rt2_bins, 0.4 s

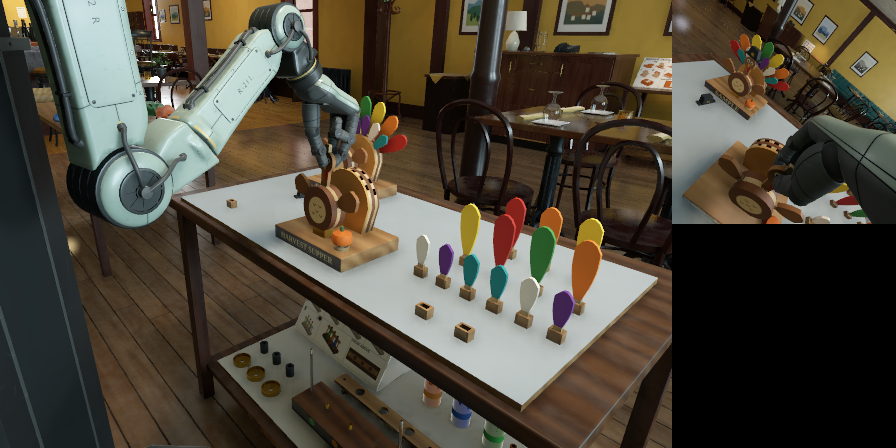R 337 340 203, 1 0 -100, 72 70 1, 2, tips 19 45 148, 31 66 150, 8 66 150, -14 51 67. Base. Camera 370 -538 420, -2 93 -38, 100 2 1

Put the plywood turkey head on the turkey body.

0 124 125 128 128 128 128 255 128 128 128 128 128 128 128 128 128 128 128 128 128 128 128
